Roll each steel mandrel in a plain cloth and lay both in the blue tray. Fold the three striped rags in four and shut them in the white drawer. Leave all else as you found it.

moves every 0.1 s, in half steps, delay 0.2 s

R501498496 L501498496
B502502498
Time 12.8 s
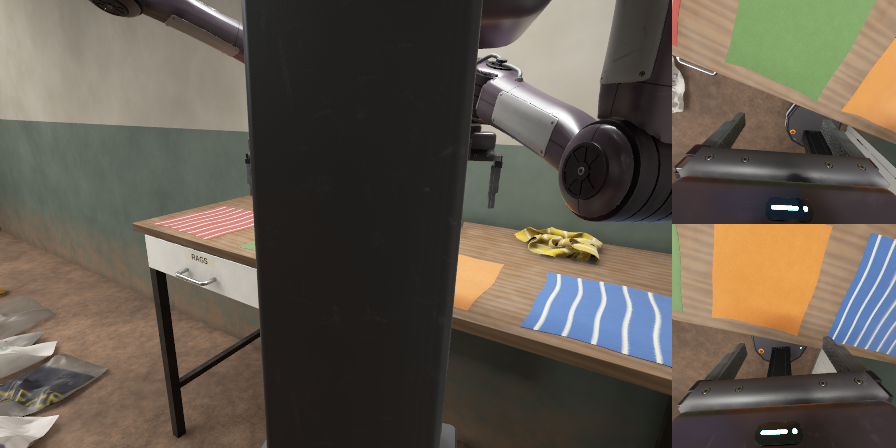C517 R557543422500600500596500472110e571514336 L469548461500600500596500471110e413450424

R501500498 B508507494
B517514489
B526521483
B533527478
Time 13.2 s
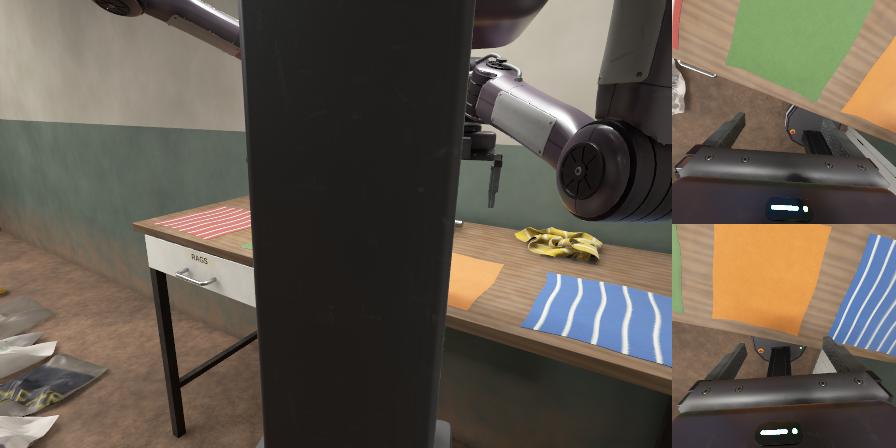C517 R557543424500600500595500470110e569514340 L470547465500600500595500470110e413450430

B539531474
B545535471
B548537468
B550539467
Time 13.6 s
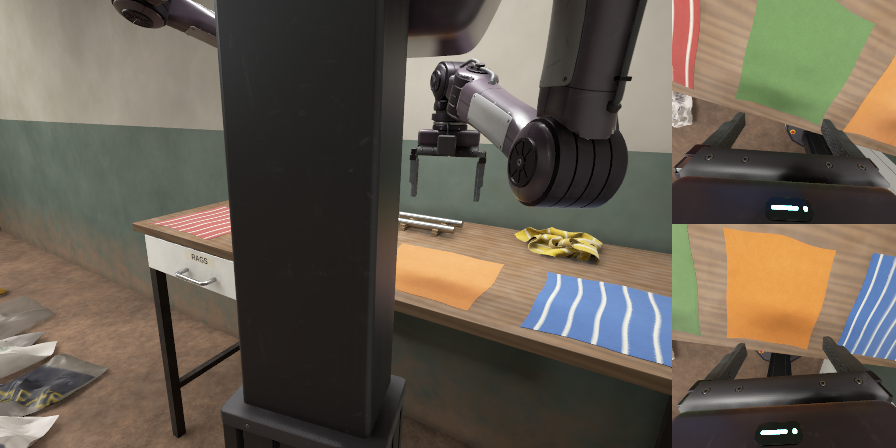C517 R555543442500600500593500463110e561514356 L471548490500600500593500462110e412450457

B550539466
B550539467
B547537468
B544535471
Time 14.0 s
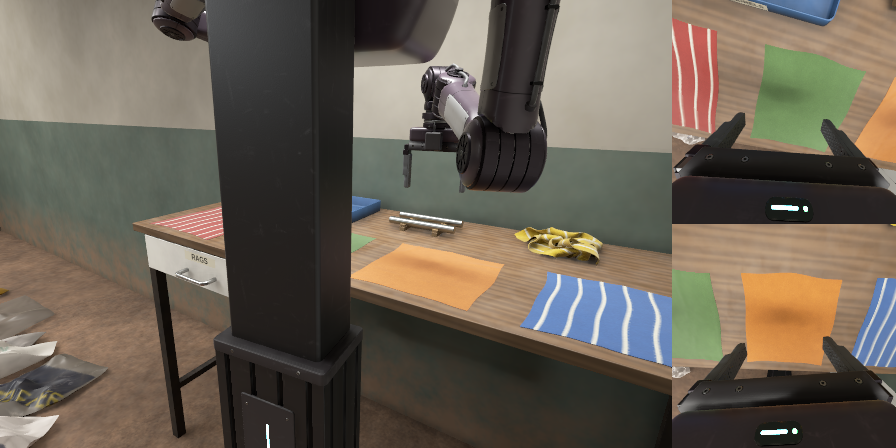C517 R556543464500600500588500453110e553514377 L477548520500600500588500453110e415450494

B538531474
B532526478
R501498492 L500496494 B525519483
B517513489
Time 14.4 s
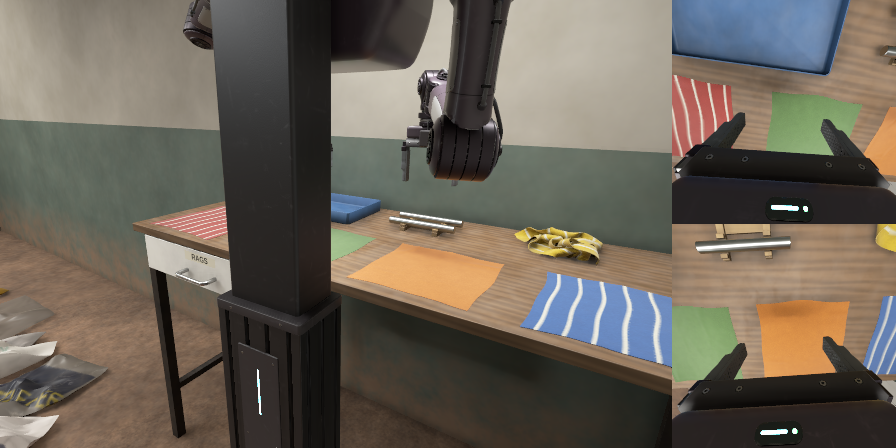C517 R558543481500600499584500446110e547514394 L484548543500600500584500446110e420450522

B508507495
hold
hold
hold
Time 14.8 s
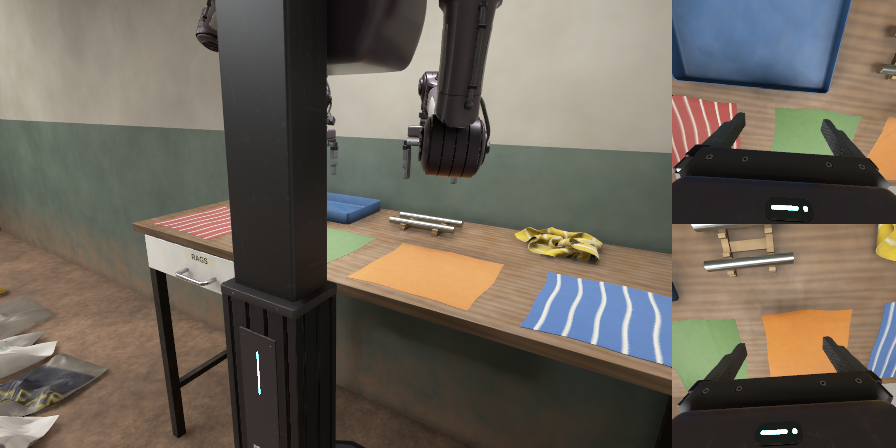C517 R559543486500600499583500444110e546514399 L487548549500600500583500444110e422450529

hold
hold
hold
R499498502503500499500
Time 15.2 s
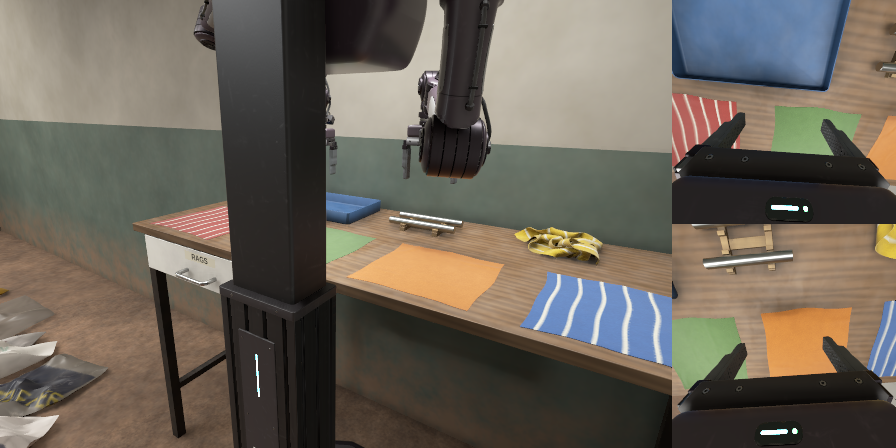C517 R559543485500600500583500444110e546514399 L486548549500600500583500444110e422450529

R498496510508496497500
R496494526513494494500
R491492544516492491500
R487490561523488492500 L501498498
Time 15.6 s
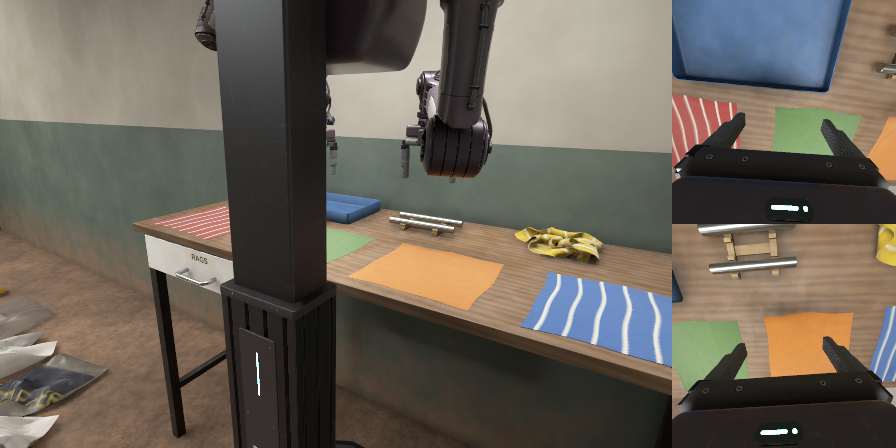C517 R558542489502600505584501446110e548514400 L486548549500600500583500444110e422450529

R481486574528484489500
R471480583532480489500
R461478588536476491500
R447476591540472492500
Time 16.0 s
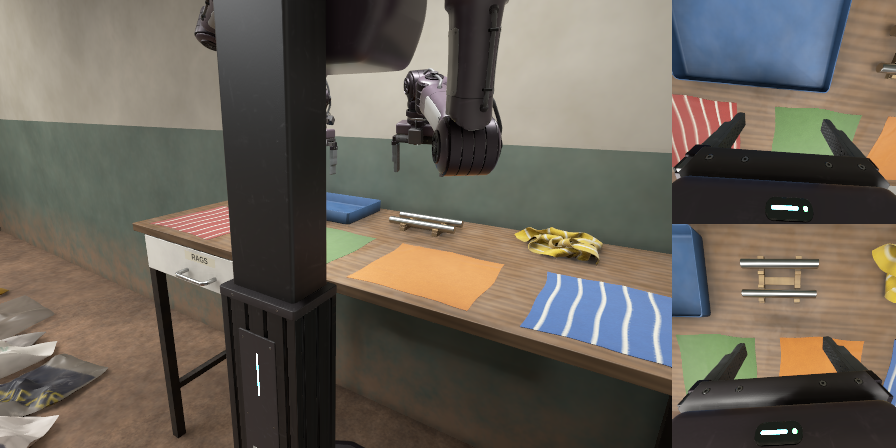C517 R554539505508597525590503457110e555514405 L486548549500600500583500444110e422450529

R435476588542468493500
R424478580542464497500e552486538
R413486567539460500500e556480539
R406498549533456504500e558476538
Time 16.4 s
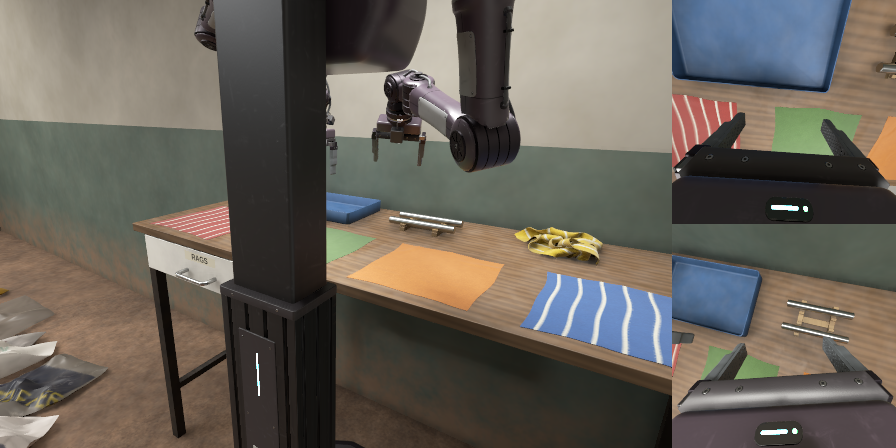C517 R540535525504584554598508481110e566512413 L486548549500600500583500444110e422450529

R403512528528452507500e558472538
R408526505520450510500e561468537
R419542481510450513500e561462535
R438560461501452513500e561456535
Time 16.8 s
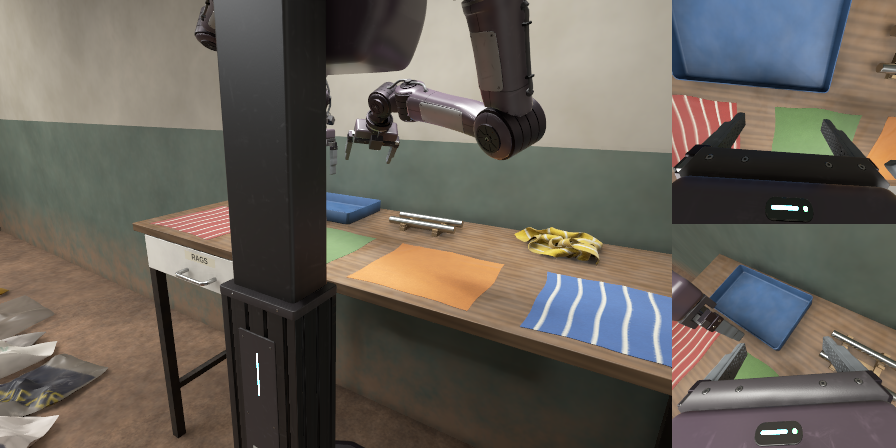C517 R519537532479572567598512518110e579505421 L486548549500600500583500444110e422450529

R458572443491452512500e558450538
R477576439483450504500e546444553
R490570453482450491500e527440573
R510564469483452478500e509438585
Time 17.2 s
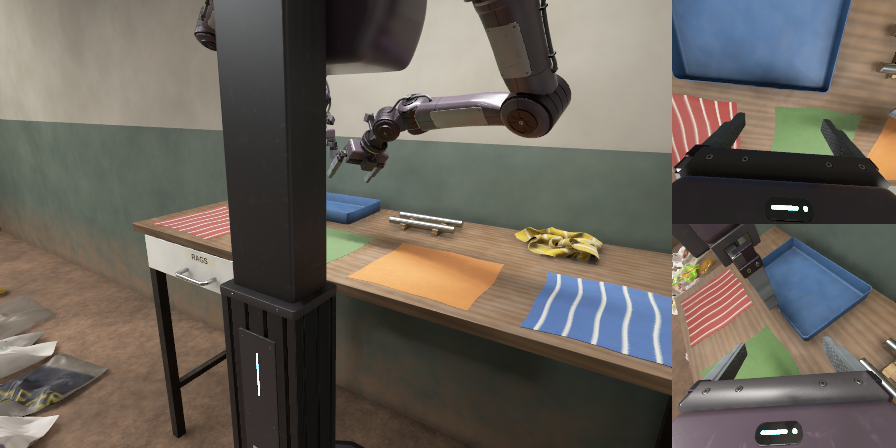C517 R509552522453572550584520550110e592495429 L486548549500600500583500444110e422450529

R534556479483456472500e500436586
R560546485483462467500e497432578
R582536489483468467500e494430571
R597524493483476467500e491430561
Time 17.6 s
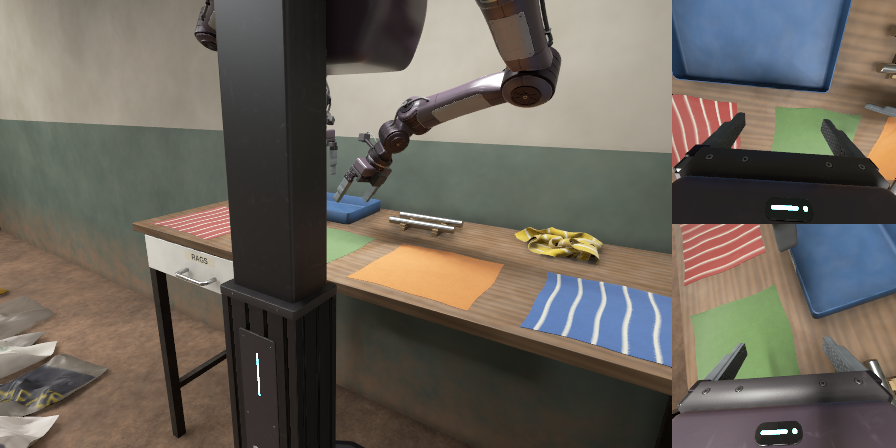C517 R516565518456586525567513573110e593481446 L486548549500600500583500444110e421450529

R607510501483482467500e485434554
R611498507485486468500e484438547
R607488512488490470500e485440539
R597478515491494473500e485448533
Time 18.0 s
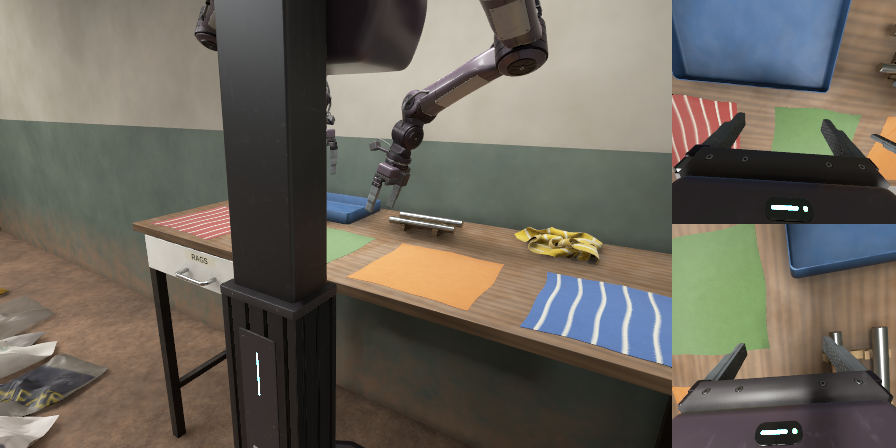C517 R539568519476597508557508581110e592467457 L487548549500600500583500444110e422450529

R585472514492496476500e483456528
R573472512493498480500e480464524
R556474511496500483500e482472519
R542480508498500488500e486480514
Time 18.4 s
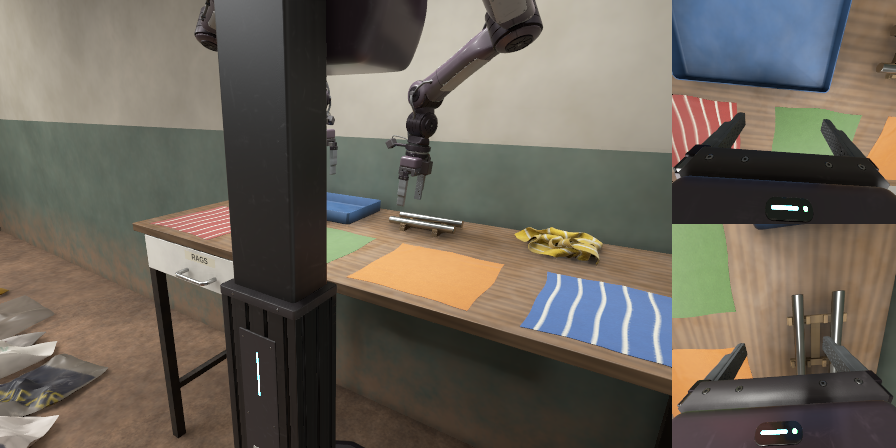C517 R558563523494600501555503583110e589456463 L486548549500600500583500444110e421450529

R523486501498500493500
R511492500
hold
hold
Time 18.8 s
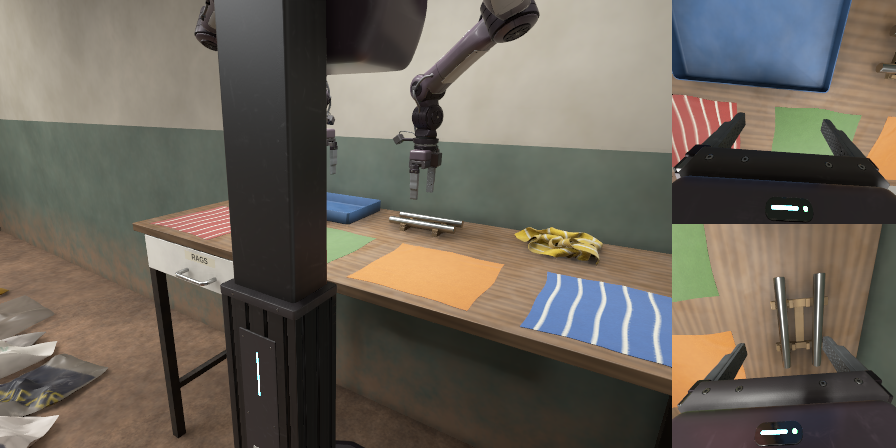C517 R564560524500600500556500583110e588453464 L486548549500600500583500444110e421450529

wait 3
R500498494
R501496492
hold
R500498496
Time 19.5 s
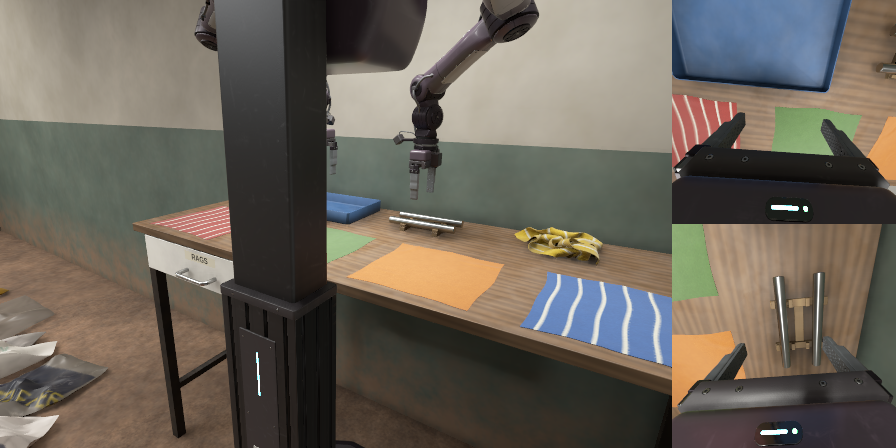C517 R564560524500600500556500583110e589453464 L486548549500600500583500444110e421450529

hold
hold
R501502496500500500479
R500506496500500500460
R500512496500500500460
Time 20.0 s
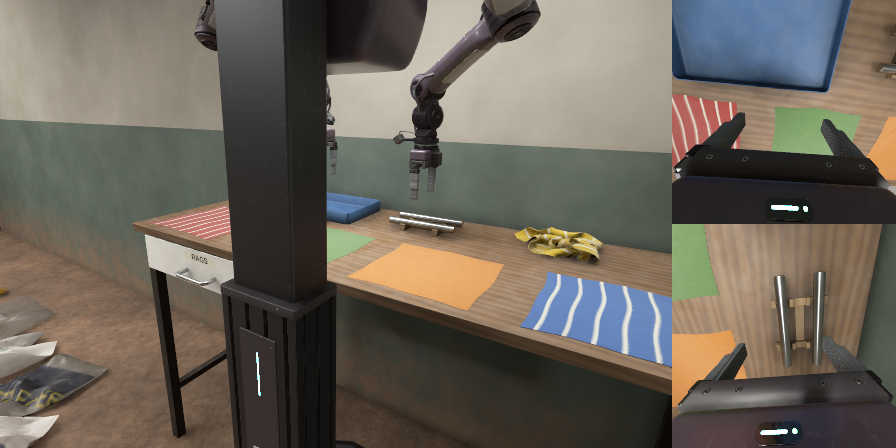C517 R564560524500600500556500583110e589453464 L486548549500600500583500444110e421450529

R499516497500500500460
R499518497
R499520497500500500460
R500522496500500500465
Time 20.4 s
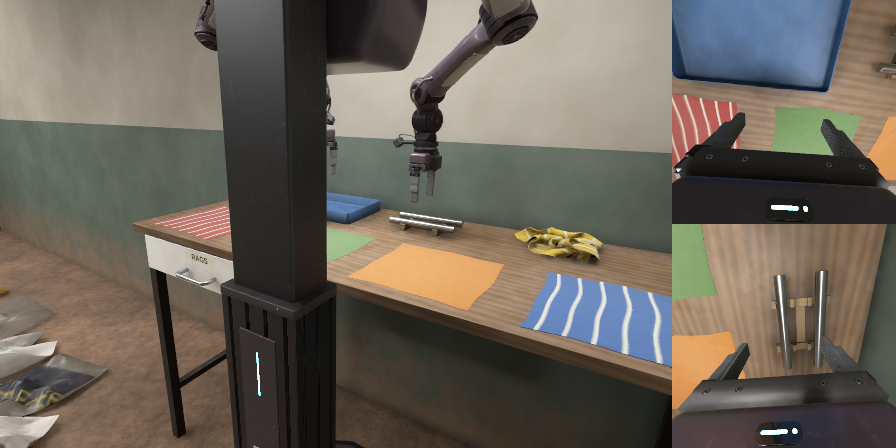C517 R564564524500600500556500583088e587455465 L486548549500600500583500444110e421450529

R500522496
R500526496
R500530496
R500530496
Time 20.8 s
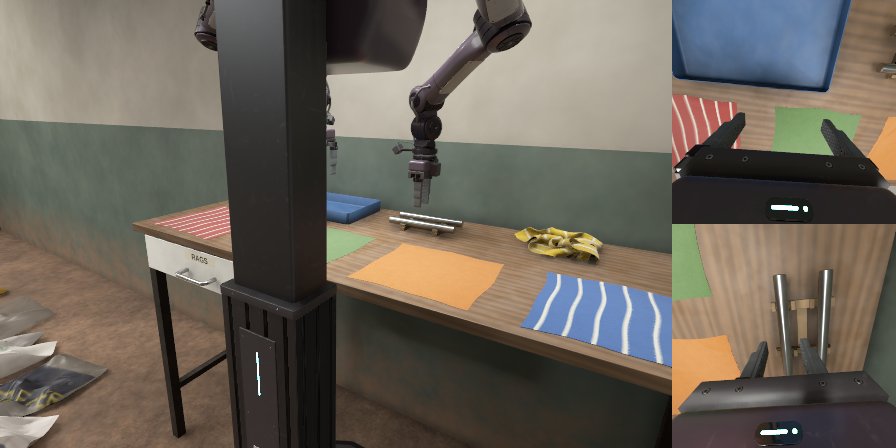C517 R563569524500600499556501583046e584459465 L486548549500600500583500444110e421450529

R500530496
R501530498
R499532497
R501530496
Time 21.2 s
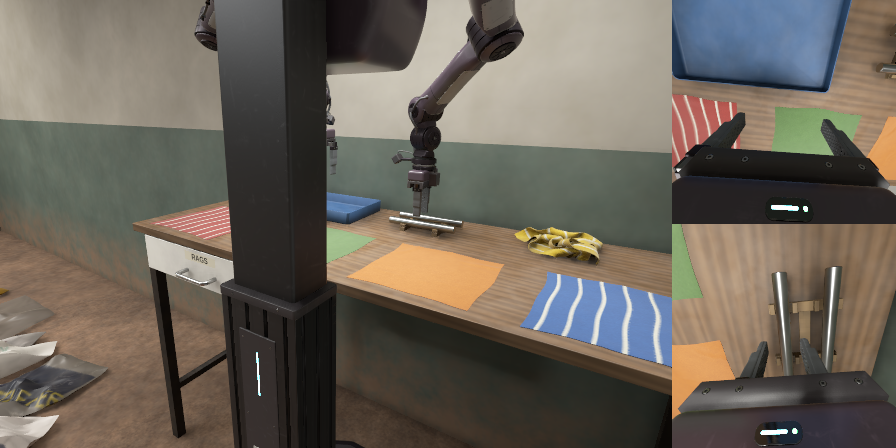C517 R563576524500600499556501583046e580464465 L486548549500600500583500444110e421450529

R500526496
R500518496
R501510496
hold
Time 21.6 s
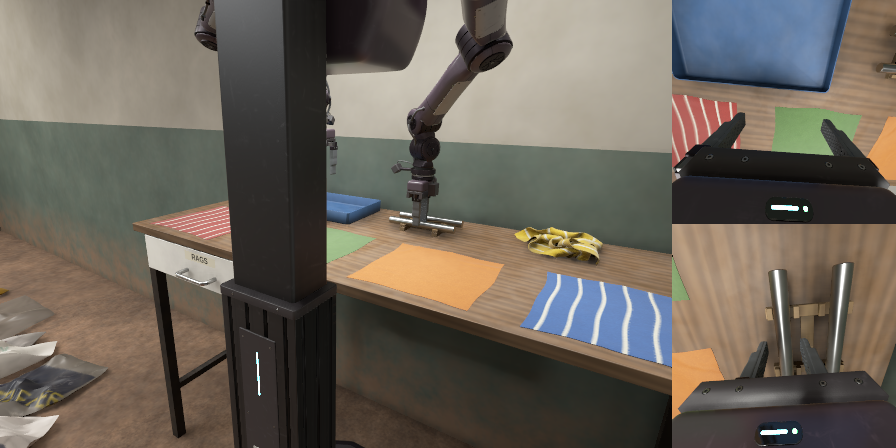C517 R563583524500600499556501583046e576468465 L486548549500600500583500444110e421450529

hold
R500498496
hold
R500498496500500500460
R501498496500500500460
R502498494502500501460
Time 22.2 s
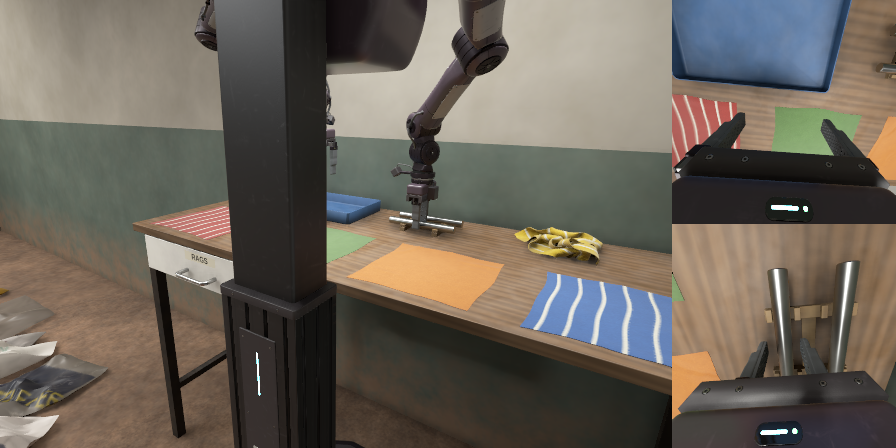C517 R563584524500600499556501583046e575469465 L486548549500600500583500444110e421450529

hold
hold
R499498497500500500465
R498498495
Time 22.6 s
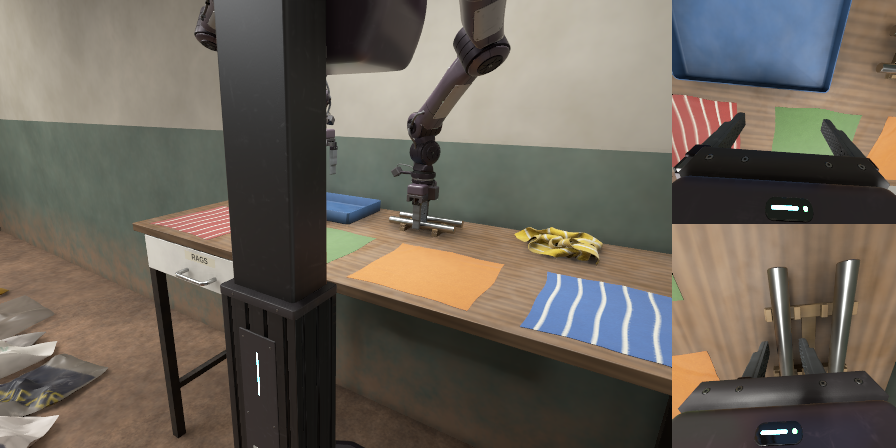C517 R564584524500600500556500583028e576469465 L486548549500600500583500444110e421450529

hold
hold
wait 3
R500492496 L503500497500504500496
R498484495 L508502497500508500492
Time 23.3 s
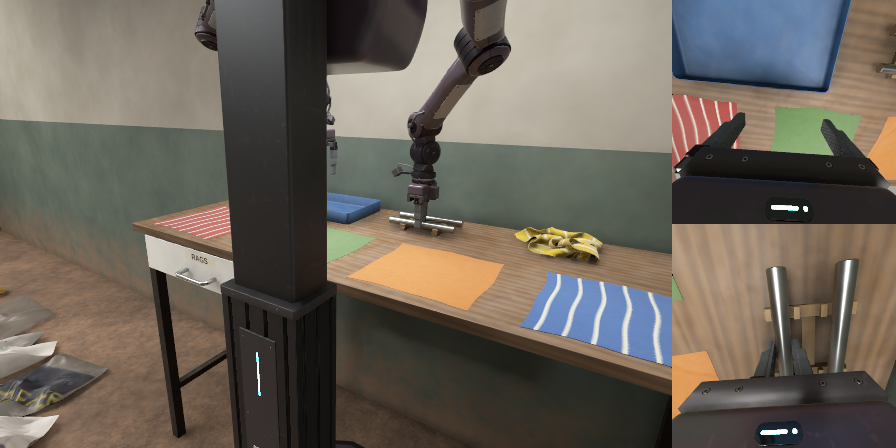C517 R564584524500600500556500583022e576469465 L486548549500600500583500444110e421450529

R501470498 L513502494503512499500
R501460496 L519504495503516499488
R503452493 L524506494503522499500
R501454487 L528508494503524499495
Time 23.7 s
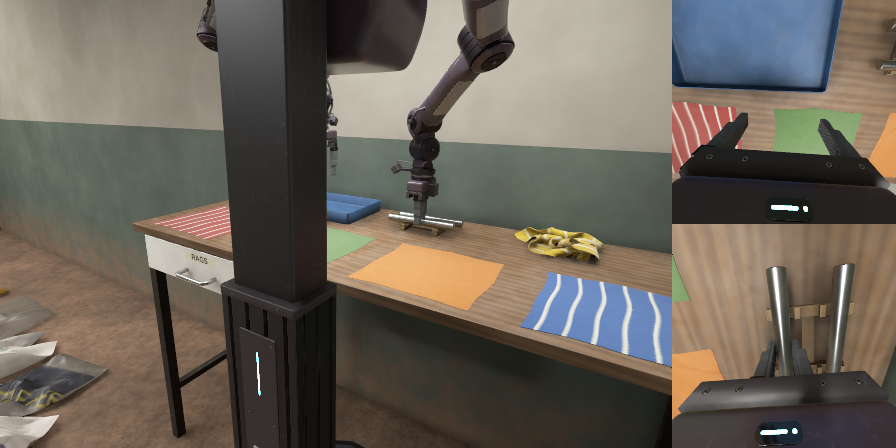C517 R563579524500600500556500583022e580466465 L489549549501600501578500437098e423450530

R502462479e527472498 L535508494504524500500
R502472467e531476493 L541506495504526500496
R504480457 L547506495506528500500
R505484450 L552506493506530500496
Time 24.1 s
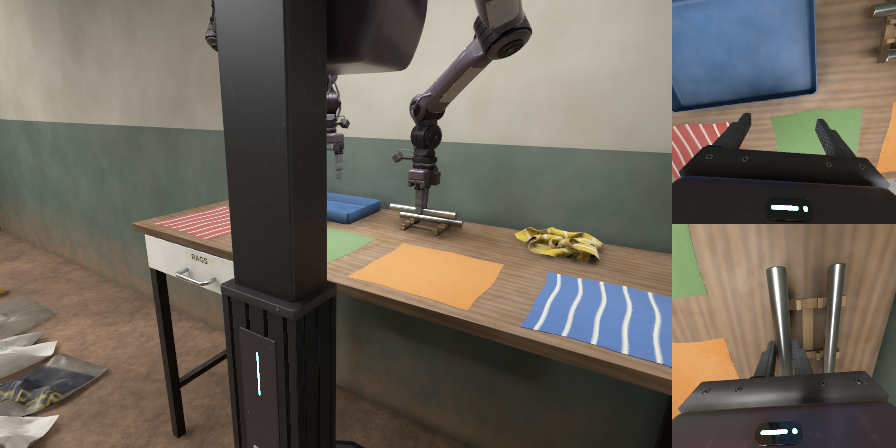C517 R563572520500600500556500583022e588460463 L497551548501600503564501423089e429452532

R505486448 L553506491506530500500
R505486448 L552506493507528498496
R503486448 L550508492507528498500
R501486449 L550508492506530500496
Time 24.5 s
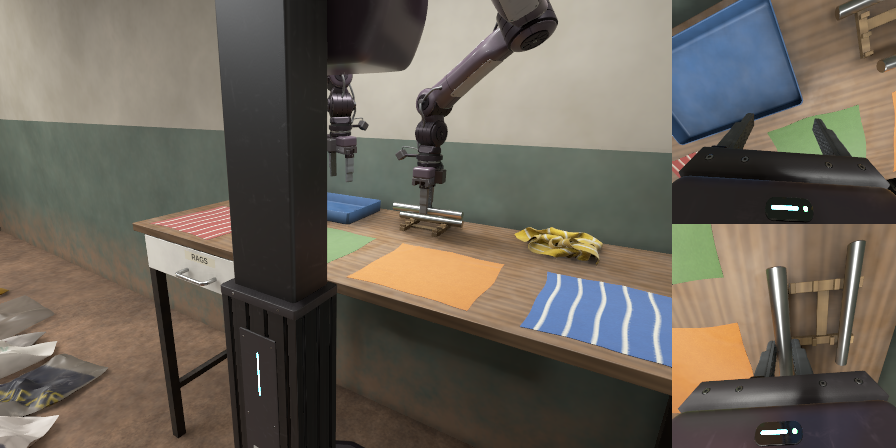C517 R565570509500600500556500583022e597457457 L508553548503600507546505411081e439454535

R503486449 L552506495506530500500e553504508
R505486448 L552506493505528498496e549500506
R505488448 L552506493505528498500
R503488448e521488480 L552506493507530498496
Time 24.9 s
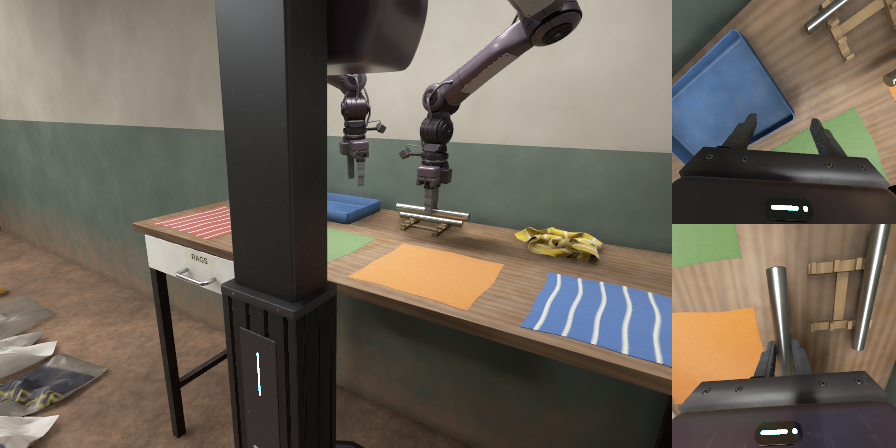C517 R565568499500600500556500583022e604455451 L520555547505599510525509403073e449455537

R503486448 L552506493507530498500
R503486449 L552508493506528500495
R501488455 L556508490506528500500
R501492460 L559510487506528500494
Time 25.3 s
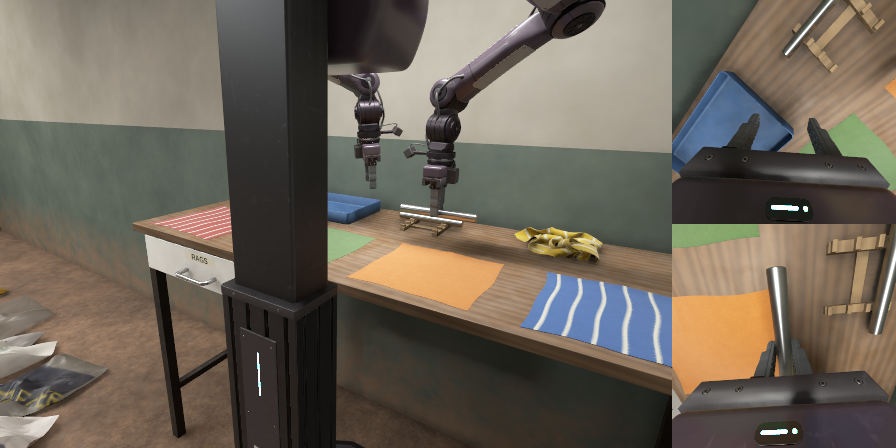C517 R566566488500600500556500583022e610453445 L531557546508599513502513401064e459456537

R501494466 L562514484508528501500
R498494471 L566516481508530501495
R497494475 L566516479508530501500
R494496476 L566514479508528501495e573504477
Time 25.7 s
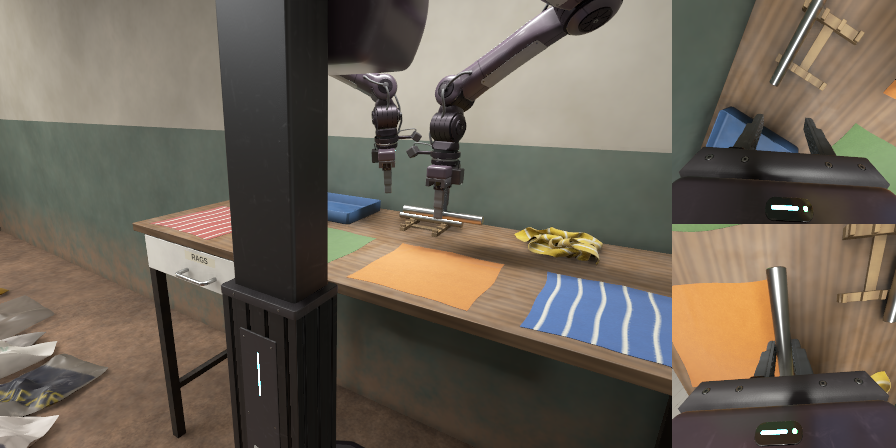C517 R567565481500600500556500583022e613452441 L546560543510598517480518404053e472459534

R494496476 L566516479507528503500
R494496476 L568514480507528503500
R495496479 L565514478508526501500
R495494479 L557512482508524501500
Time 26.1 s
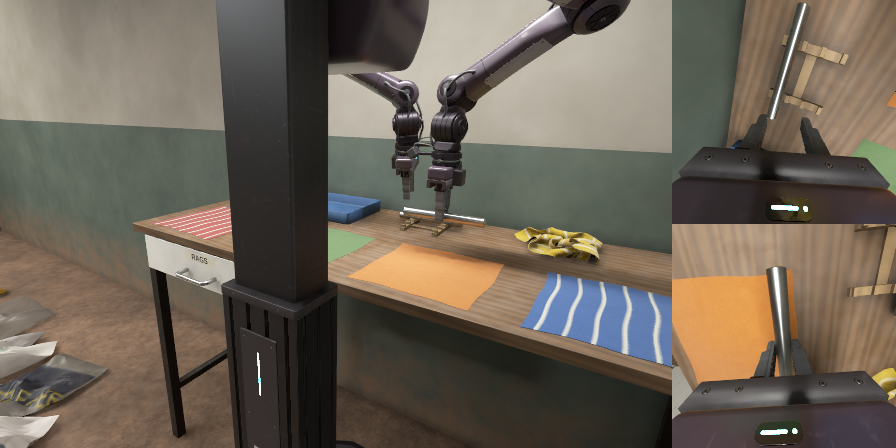C517 R566565476500600500556500583022e614453438 L561564538512597519459523411048e487460529

R498494484 L540510486506518500500
R497496490 L525506491504512500497
L509502495
L499498497500502500500
